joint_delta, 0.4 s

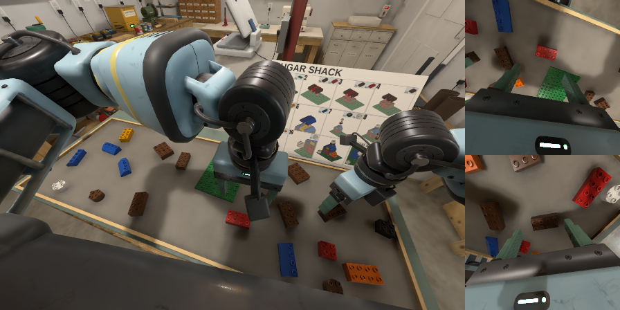R joints 119 54 -91 127 -88 90 41, 397 -220 73, 0 0 -100, 52 -85 0, 84. L joints 128 16 -86 119 -77 91 -82, 343 12 141, 0 0 -100, 7 100 0, 84. Torso joints 416. Base. Head 10 49. Camera 186 13 441, 65 11 -75, 17 -99 0

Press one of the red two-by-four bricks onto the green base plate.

R505496487503496492528500 L441520438548411457507500 T501 B500500500
